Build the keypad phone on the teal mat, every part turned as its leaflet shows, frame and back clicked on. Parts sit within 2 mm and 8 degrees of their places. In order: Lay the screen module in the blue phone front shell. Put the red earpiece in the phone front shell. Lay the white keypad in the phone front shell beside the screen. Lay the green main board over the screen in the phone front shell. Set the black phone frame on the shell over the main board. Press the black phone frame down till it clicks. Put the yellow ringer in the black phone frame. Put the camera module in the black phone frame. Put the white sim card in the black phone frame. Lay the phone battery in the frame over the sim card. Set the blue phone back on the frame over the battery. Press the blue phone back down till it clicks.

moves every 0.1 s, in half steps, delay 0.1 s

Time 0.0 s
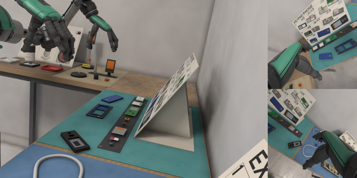C515 R448522400500600500599500487096t515488623i521606624m504606625r487607622l472604602e384506334 L468529513500600499401500513096t515512623i521394624m504394625r487393622l472396602e393532562

hold
B503500500
B509501500
B518503500
B526505500
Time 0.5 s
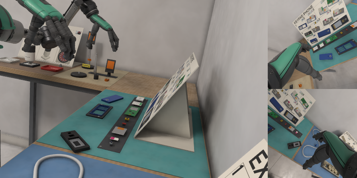C515 R449521399501600500599499487096t515488623i521606624m504606625r487607622l472604602e386506334 L469529513500600499401500513096t515512623i521394624m504394625r487393622l472396602e395532562

B532506500
B535506501
B534505501
B529504500
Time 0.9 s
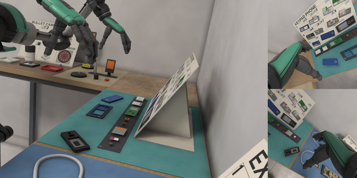C515 R464522400500600500599500487096t515488623i521606624m504606625r487607622l472604602e398506334 L484530514500600499401500513096t515512623i521394624m504394625r487393622l472396602e407532563

B522503500
B514502500
hold
hold
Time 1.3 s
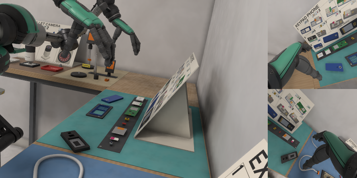C515 R473522400500600500599500487096t515488623i521606624m504606625r487607622l472604602e408506334 L493530514499600499401499513096t515512623i521394624m504394625r487393622l472396602e417532563

hold
hold
hold
hold
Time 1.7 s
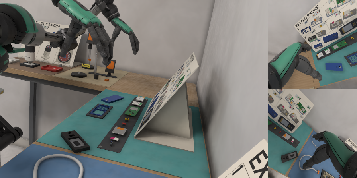C515 R472522400501600500599499487096t515488623i521606624m504606625r487607622l472604602e408506334 L491529514500600499401500513096t515512623i521394624m504394625r487393622l472396602e417532563

R500500500 L500500500m500503500
Li498500500m500520498r500513502l500503502
Li496500500m500547483r500546492l502524507
Li495500500m502555459r502561468l506556494
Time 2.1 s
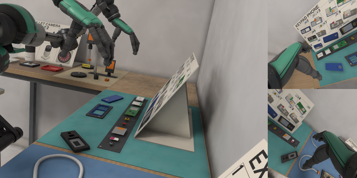C515 R472522400500600500599500487096t515488623i521606624m504606625r487607622l472604602e408506334 L492529514500600499401500513096t515512623i520394624m504408624r487402623l472398604e417532563

Lm502538455r503548450l507560465
Li498500500m502514469r502519456l504536454
Ll501507468
Lm500500496r500500492l500499486
